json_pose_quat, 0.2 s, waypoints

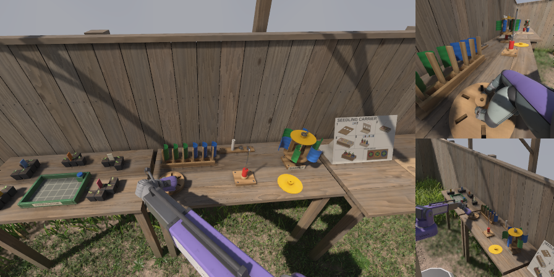R 716 267 41, 64 5 -77, 7 -100 0, 8, tips 15 26 122, 16 66 123, 7 32 71, -8 28 65, -17 31 57. Base. Camera 41 160 875, 77 -12 -63, -15 -99 0
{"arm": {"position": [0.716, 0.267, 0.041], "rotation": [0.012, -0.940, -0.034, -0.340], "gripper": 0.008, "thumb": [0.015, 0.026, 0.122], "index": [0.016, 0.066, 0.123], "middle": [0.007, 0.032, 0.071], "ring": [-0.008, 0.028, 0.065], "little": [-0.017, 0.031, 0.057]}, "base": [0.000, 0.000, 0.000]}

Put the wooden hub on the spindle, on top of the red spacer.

{"arm": {"position": [0.716, 0.264, 0.053], "rotation": [0.009, -0.939, -0.030, -0.343], "gripper": 0.000, "thumb": [0.018, 0.046, 0.114], "index": [0.019, 0.047, 0.118], "middle": [0.007, 0.033, 0.069], "ring": [-0.008, 0.028, 0.064]}}
